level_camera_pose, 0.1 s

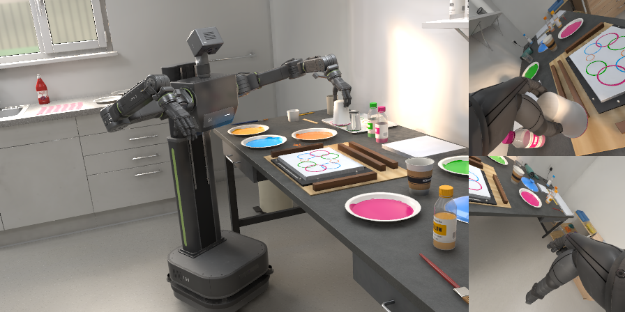R -211 393 1601, 0 100 0, 72 0 -69, 81, tips 13 -10 103, 18 89 104, 3 90 105, -11 90 102, -24 88 86. L 433 436 2083, 0 100 -1, -48 1 87, 53, tips 13 -7 104, 20 -72 105, 5 -72 105, -9 -36 47, -18 -35 43. Base. Camera 645, -3 29 96, 100 9 0
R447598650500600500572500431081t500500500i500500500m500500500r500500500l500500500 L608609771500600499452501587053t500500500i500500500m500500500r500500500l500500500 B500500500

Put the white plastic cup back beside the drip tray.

L617604784500600501441500580038t501479497i499512500m500509499r500501500
